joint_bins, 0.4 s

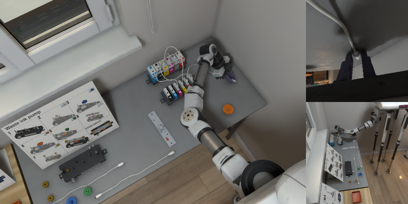R joints -7 61 73 60 -99 -95 -84, 694 -328 16, -57 -37 -73, 55 -83 0, 19. Torso joints 652. Base. Camera 309 246 1245, 37 -12 -92, -49 -87 -8

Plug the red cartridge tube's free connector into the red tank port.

128 127 128 128 129 129 128 1 128 128 128 128
